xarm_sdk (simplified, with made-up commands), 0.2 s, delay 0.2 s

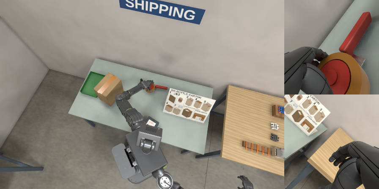R 542 -468 1078, 6 15 -99, 60 78 15, 53, tips 12 7 105, 18 72 106, 3 72 105, -10 72 102, -23 74 92. L 405 585 797, 0 -1 -100, -88 -48 1, 81, tips 13 19 100, 18 -96 100, 3 -95 102, -10 -91 102, -24 -88 85. Base. Camera -21 -81 2370, 18 36 -91, 90 -44 0
right.set_servo_cartesian([542.4, -468.4, 1077.9, 171.3, -2.4, 142.8])
right.set_gripper_position(558)
right.move_thumb(12.5, 6.6, 104.7)
right.move_index(17.6, 72.0, 105.7)
right.move_middle(3.5, 72.1, 105.4)
right.move_ring(-10.4, 72.1, 102.1)
right.move_little(-23.2, 74.2, 91.7)
left.set_servo_cartesian([405.4, 585.5, 797.1, 179.6, -0.2, -61.4])
left.set_gripper_position(850)
left.move_thumb(12.6, 18.5, 99.6)
left.move_index(18.1, -95.8, 100.4)
left.move_middle(3.3, -95.4, 102.4)
left.move_ring(-10.5, -91.1, 101.5)
left.move_little(-23.6, -88.3, 85.5)
base.move(0.0, 0.0, 0.0)

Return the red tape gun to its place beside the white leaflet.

right.set_servo_cartesian([542.5, -468.8, 1077.5, 171.2, -2.5, 142.8])
right.set_gripper_position(554)
right.move_thumb(12.6, 6.5, 104.6)
right.move_index(17.7, 72.3, 105.5)
right.move_middle(3.5, 72.2, 105.4)
right.move_ring(-10.6, 72.3, 102.0)
right.move_little(-23.3, 74.5, 91.9)
left.set_servo_cartesian([526.6, 547.0, 799.5, 180.0, -0.4, -56.9])
left.move_thumb(11.5, -15.3, 105.4)
left.move_index(16.2, -71.4, 106.4)
left.move_middle(3.6, -82.2, 104.4)
left.move_ring(-9.3, -83.4, 103.4)
left.move_little(-23.6, -88.3, 85.7)
base.move(0.0, -0.1, 0.0)
